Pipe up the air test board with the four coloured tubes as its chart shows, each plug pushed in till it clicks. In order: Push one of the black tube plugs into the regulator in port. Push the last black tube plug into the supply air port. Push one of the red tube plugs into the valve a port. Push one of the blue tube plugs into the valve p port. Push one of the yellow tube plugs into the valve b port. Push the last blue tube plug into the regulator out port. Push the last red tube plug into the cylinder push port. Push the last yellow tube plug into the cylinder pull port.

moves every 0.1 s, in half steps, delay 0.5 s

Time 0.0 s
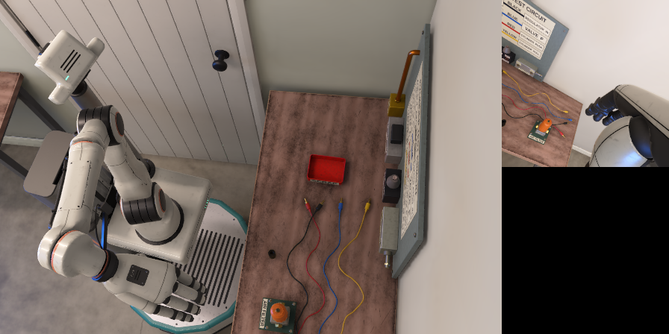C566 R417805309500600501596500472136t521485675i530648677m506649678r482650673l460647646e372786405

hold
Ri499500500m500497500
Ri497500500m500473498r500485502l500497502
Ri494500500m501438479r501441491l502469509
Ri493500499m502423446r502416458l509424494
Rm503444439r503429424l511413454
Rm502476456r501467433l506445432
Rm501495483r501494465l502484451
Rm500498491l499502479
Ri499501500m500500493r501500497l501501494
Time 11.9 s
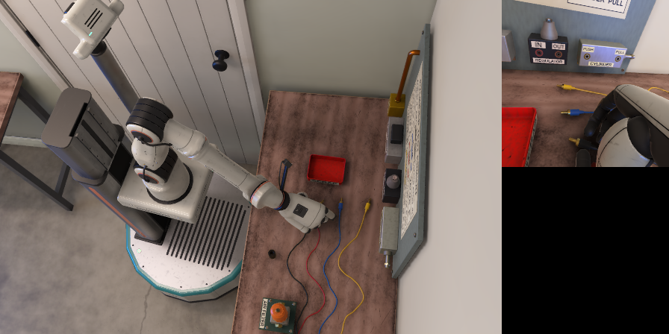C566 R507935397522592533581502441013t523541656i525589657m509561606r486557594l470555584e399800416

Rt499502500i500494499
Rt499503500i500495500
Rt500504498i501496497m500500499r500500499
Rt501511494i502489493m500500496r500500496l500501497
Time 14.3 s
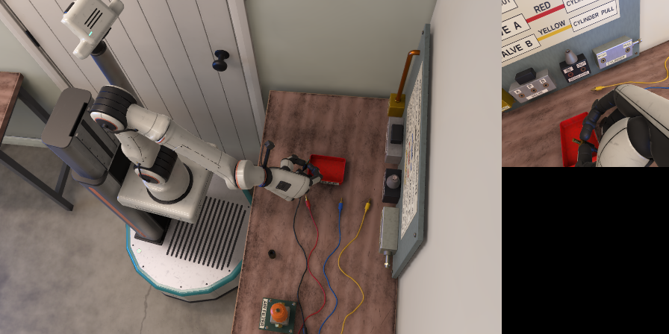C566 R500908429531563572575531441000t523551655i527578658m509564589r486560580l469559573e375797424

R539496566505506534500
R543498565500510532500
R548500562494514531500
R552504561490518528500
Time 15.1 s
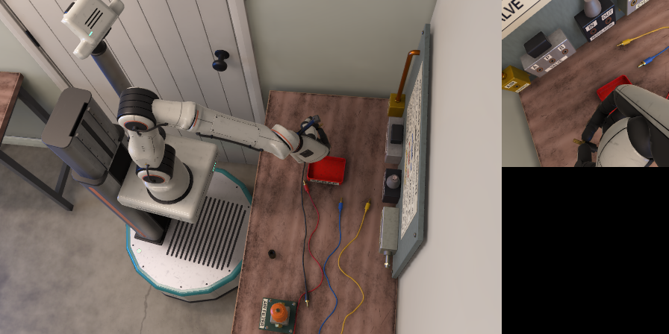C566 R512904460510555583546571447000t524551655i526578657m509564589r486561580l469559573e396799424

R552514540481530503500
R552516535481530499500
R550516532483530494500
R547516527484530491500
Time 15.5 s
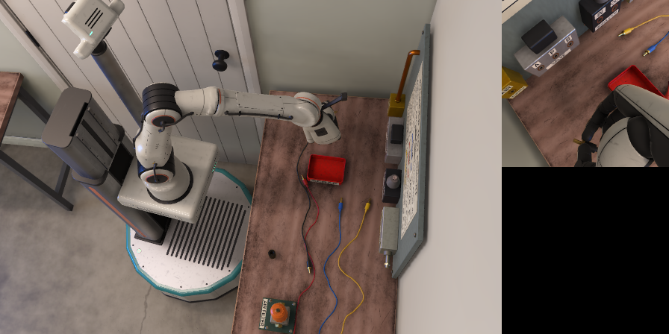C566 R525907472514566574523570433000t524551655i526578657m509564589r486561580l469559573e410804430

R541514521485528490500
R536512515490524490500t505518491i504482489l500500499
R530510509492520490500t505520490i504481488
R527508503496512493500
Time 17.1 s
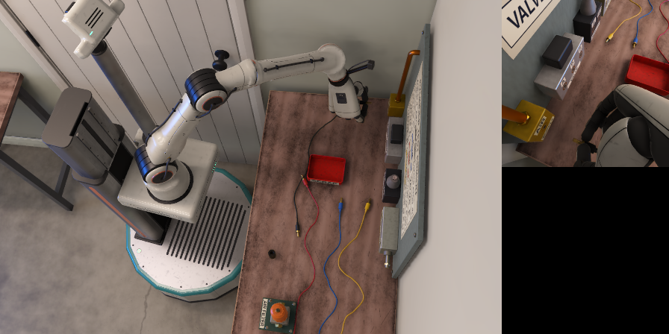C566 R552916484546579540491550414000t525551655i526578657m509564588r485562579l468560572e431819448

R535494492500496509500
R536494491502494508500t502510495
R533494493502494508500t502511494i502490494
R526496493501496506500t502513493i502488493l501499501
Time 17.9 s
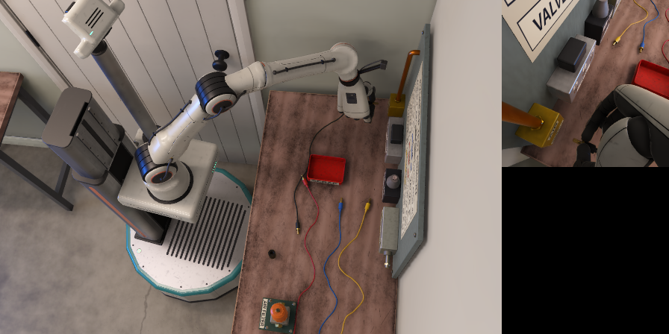C566 R561915482538582542490549413000t525551655i526578657m509564588r485562579l468560572e440828448

R507498496l501500500
R508498498
hold
R499496498
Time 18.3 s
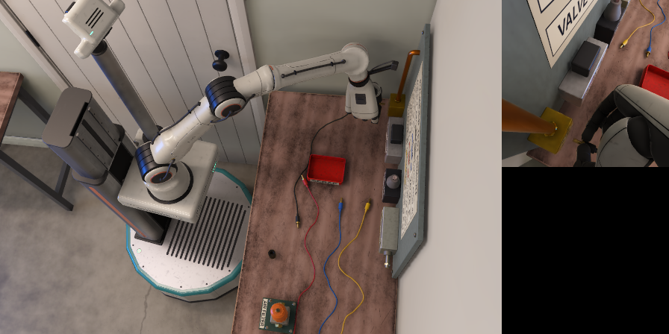C566 R564915482536583543490549413000t525551655i526578657m509564588r485562579l469559572e444832448

hold
hold
hold
hold
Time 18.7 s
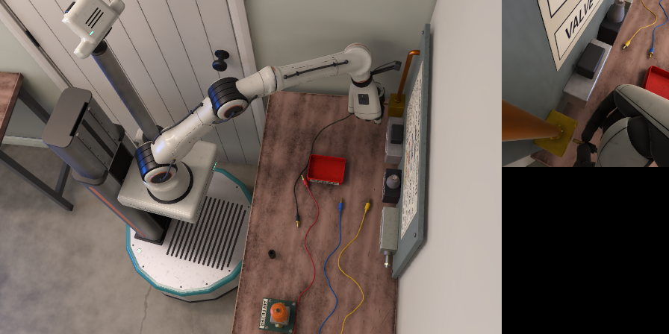C566 R566916481536583543490549413000t525551655i526578657m509564588r485562579l468560572e445834448

hold
R496496497
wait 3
R504498498
R510496497
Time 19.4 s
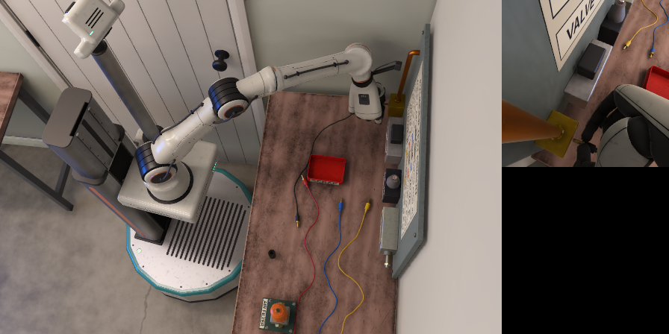C566 R566915481536583543490549413000t525551655i526578657m509564588r485562579l469560572e445833448

R514496497
R516496496t503511494i502489494
R516498496t503513494i502488493
R514498497t503515493i503486492
R509496495t501512496i502488494
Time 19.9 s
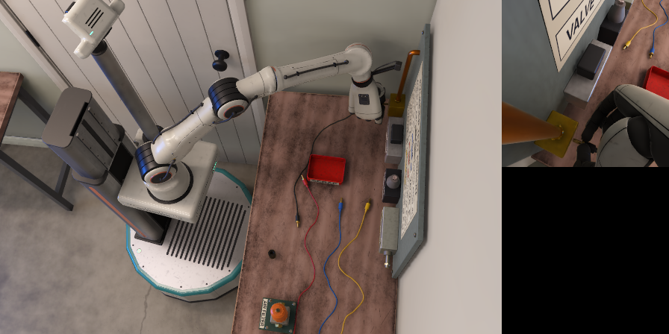C566 R567915481536583543490549413000t525551655i526578657m509564588r485562579l469560572e446835448

R511496494t501513495i502486493
R515494494t501514493i501484491
Rt502515493
R507496496i502484490
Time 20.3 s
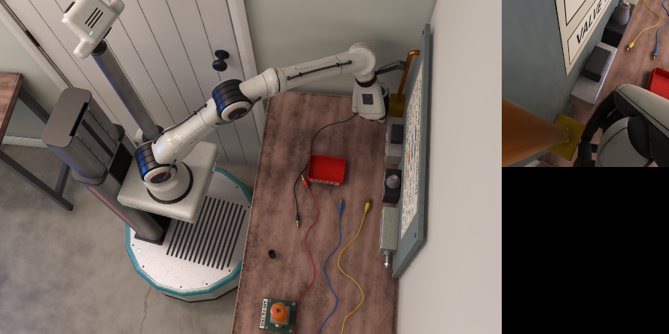C566 R570915481538582543491549414000t525557652i527573654m509564588r485562579l469560572e447837449

R500498496
R495500496t502515492
R493500495
hold
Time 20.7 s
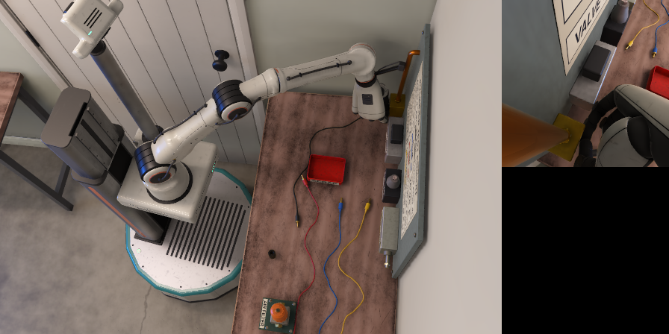C566 R570915481539582543490550414000t525558652i528573655m509564588r485562579l469560572e447837449

hold
hold
hold
R497498499500500500500
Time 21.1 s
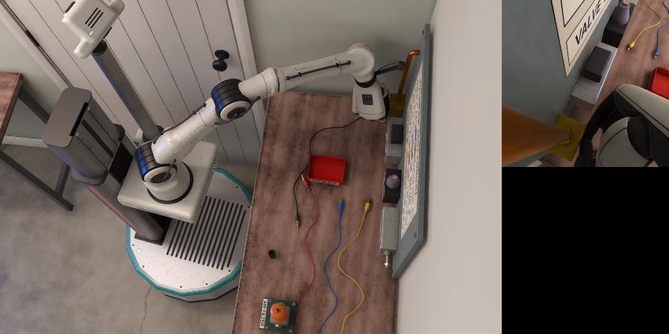C566 R570915481538582543491549414000t525558652i527572655m509564588r485562579l469560572e447836448

Rt502511494i503489493m500500503r500499502l501499502
Rt500498499i500503498m500500506r501495505l501498505
Rt500486502i499516501m500500510r501496511l500498507
Rt500483502i498519502m500499509r501497512l500498507
Rt500487503
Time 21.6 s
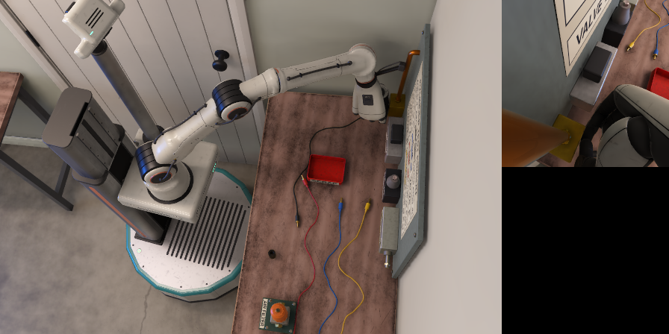C566 R570915481537582543490549413000t525558652i527572655m509564588r485562579l469560572e447836448

Ri499506501m500499507r500500503
Rr499500502l501500502
R496496497i500499500l501500502
R489486497t500501500l501500502
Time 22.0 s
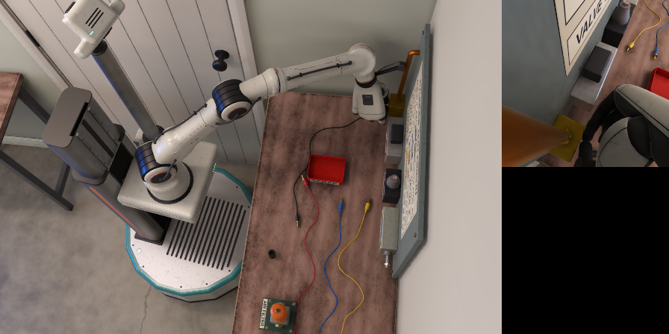C566 R569915481537583543490549413006t525547653i526586656m509563598r486557589l469557579e447836448

R480472497l501500502
R464468485500502500500
R450476468497504499500i500499500l501499502
R441486451495514498500t500501500l500499501
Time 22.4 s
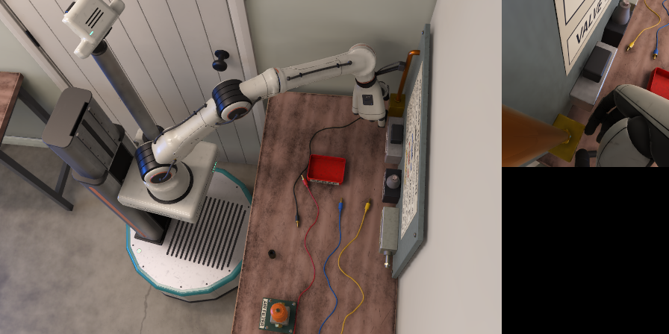C566 R569915481537583543490549413014t524542655i525592657m509562605r486557594l469556582e447836448

R433494441491526500500
R431500438488532500500
R434504438487534501500
R437506439488534502500
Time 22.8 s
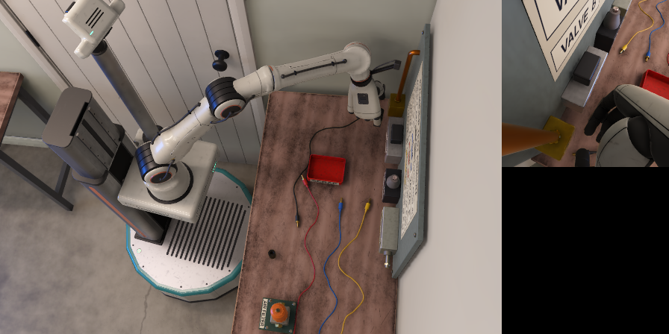C566 R563910477538582542490549413012t525543655i525591657m509562605r486557594l470556584e440827446

R439508440488536502500
R440508442486536503500
R441510443487534505500
R444510444487534505500
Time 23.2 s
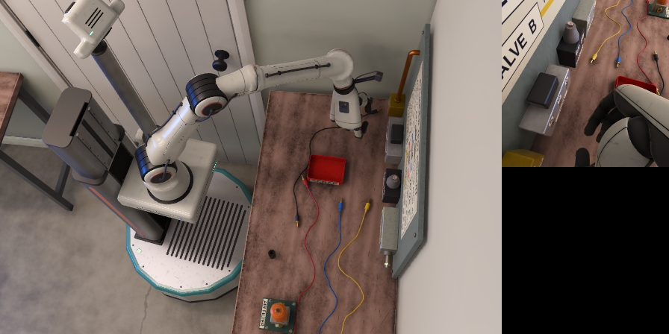C566 R549910463547584527472543414011t525543655i525590657m509562605r486557594l470555585e430817443

R445508441487536505500
R446510443487536505500
R447510445488536507500
R447510445488534507500
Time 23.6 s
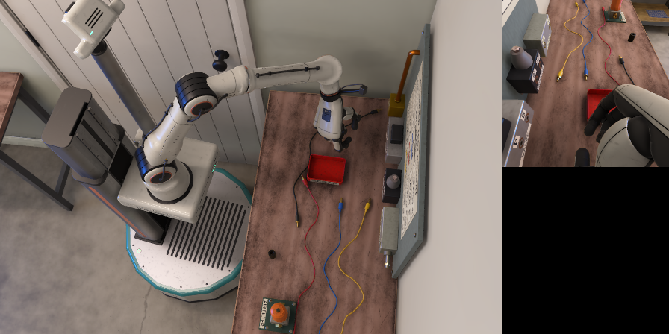C566 R536912449550586507450535421011t525543655i525590657m509562605r486557594l469555585e425813441

R447510445489534509500
R448510444489536509500
R447512442489536509500
R447512442490534510500
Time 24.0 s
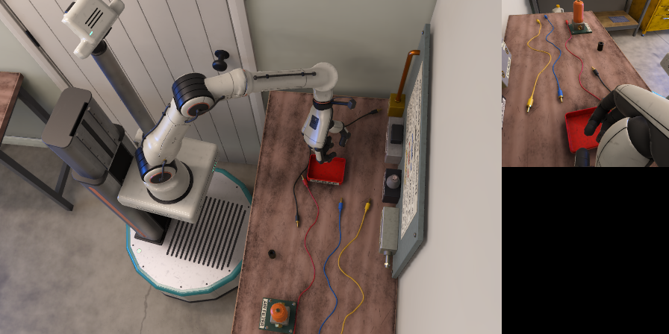C566 R524915436547587486430527434011t525543655i525590657m509562605r486557594l469555585e424812439

R447512442490534510500
R447514442490536510500
R449514441491536512500
R452514442492534511500
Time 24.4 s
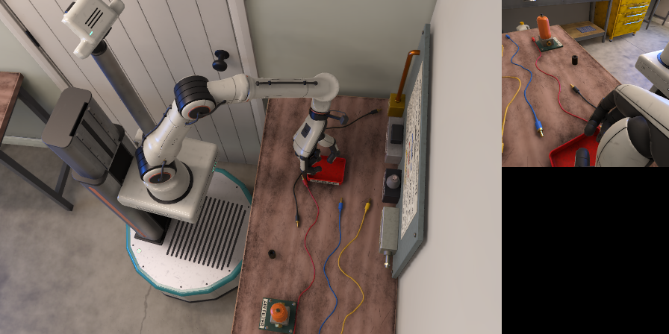C566 R512917423536588468414518452011t525543655i525590657m509562605r486557594l469555585e426812437

R453516444494532510500
R461518451494528510500
R472518461496524509500
R482520471497516506500
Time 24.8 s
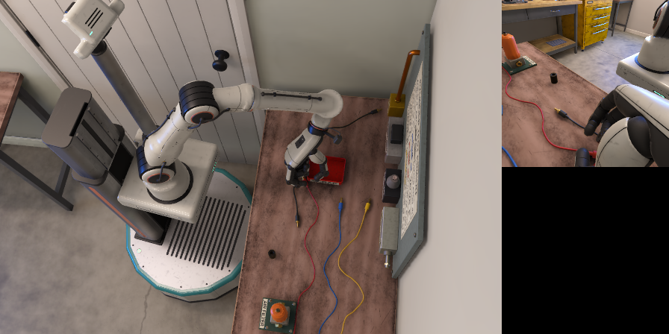C566 R498920408517587454403507478011t525543655i525590657m509562605r486557594l469555585e429814433

R489520476497508504500
R494514485
hold
hold
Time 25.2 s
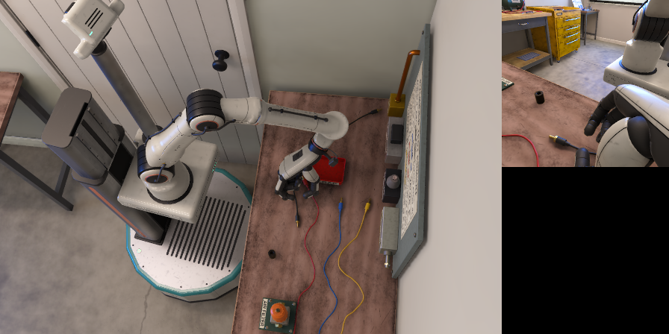C566 R490924398501586449400500498011t525543655i525590657m509562605r486557594l469555585e434817429

hold
R499500498
hold
hold
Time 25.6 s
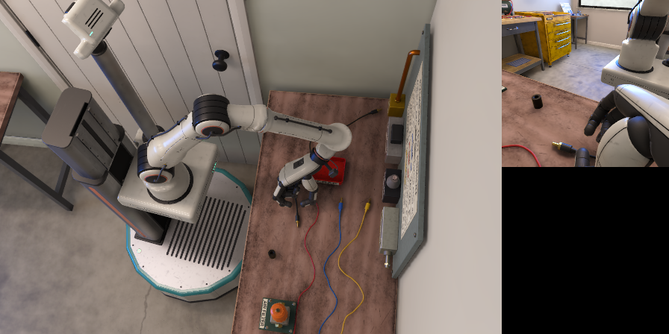C566 R489927395499586448400499500011t525543655i525590657m509562605r486557594l469555585e436819427

R500500500
hold
R497500499
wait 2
R498504483
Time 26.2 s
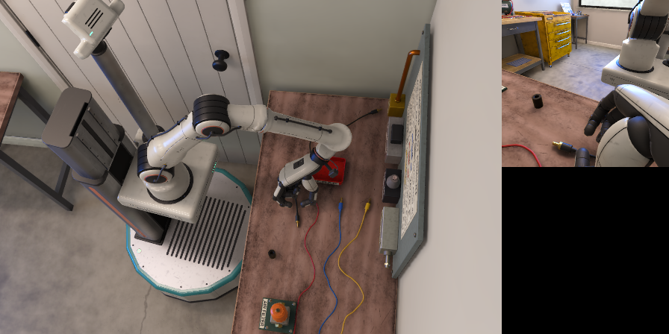C566 R489927395499586448400499500011t525543655i525590657m509562605r486557594l469555585e436819427

R498512467
R498522460502498499500
R499526464
R497526479
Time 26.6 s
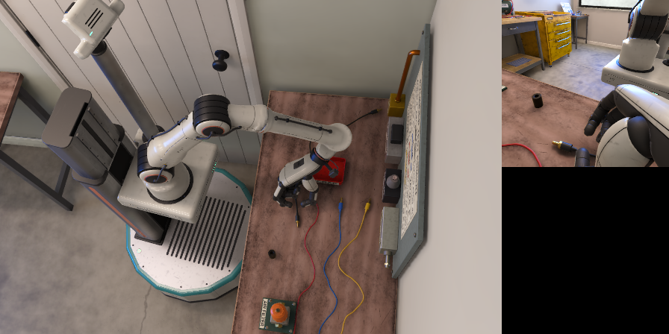C566 R489928395499586448400499500011t525543655i525590657m509562605r486557594l469555585e436819427

R498522492
R496512497
hold
hold
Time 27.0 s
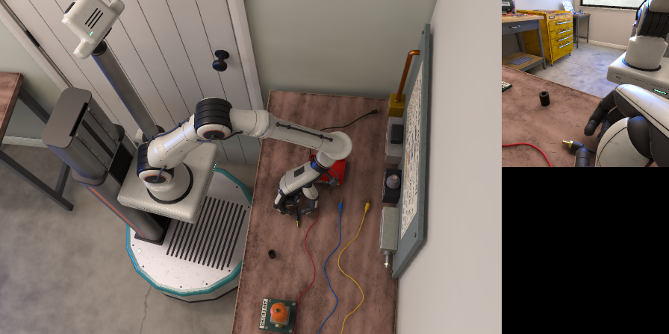C566 R489932388500586449400499499011t525543655i525590657m509562605r486557594l469555585e438821424

hold
hold
hold
hold
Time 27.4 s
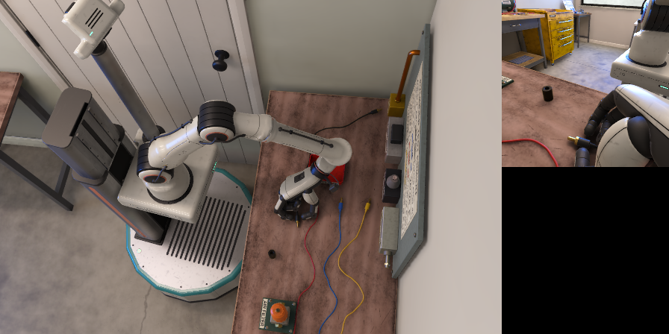C566 R489935387500586449400499499011t525543655i525590657m509562605r486557594l469555585e439822424

hold
R498498501
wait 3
R499502498
R497506499
R497506499
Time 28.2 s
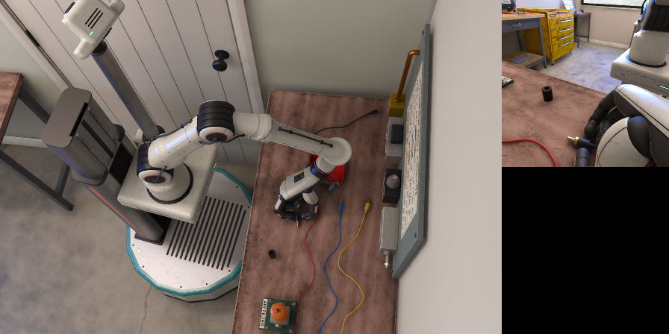C566 R489935387500586449400500499011t525543655i525590657m509562605r486557594l469555585e439822424

hold
Ri499500500
Rt499500500
hold
R497498499
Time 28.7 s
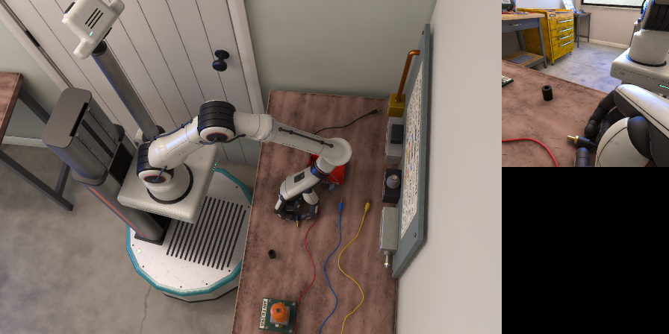C566 R489936387500586449400500499011t525543654i525590656m509562605r486557594l469555585e439822424

R497496499i499500501
R497496499
Ri500500501
Ri500499500
hold
Rt500503500i500496499
Rt500505500i501494499
Ri501495500
Rt500503500i501495500
Rt500502500i500495500m499500501
Rt500502500i500495500
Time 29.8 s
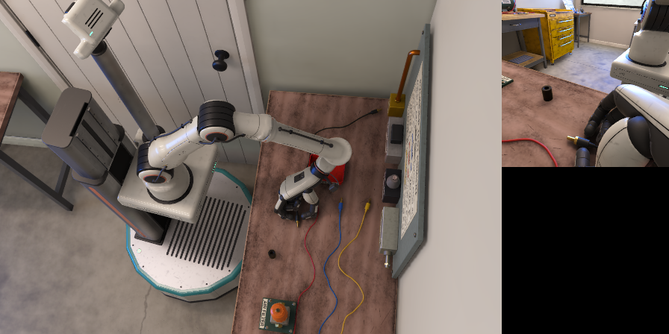C566 R489936387500586449400499499010t524544654i525589657m509562605r486557594l469555585e439822424

Rt500503500i500495500
Rt500504500i500499500
Rt501502499i501497498r500500499
Rt501509495i502490494m500500496r500501496l501501497
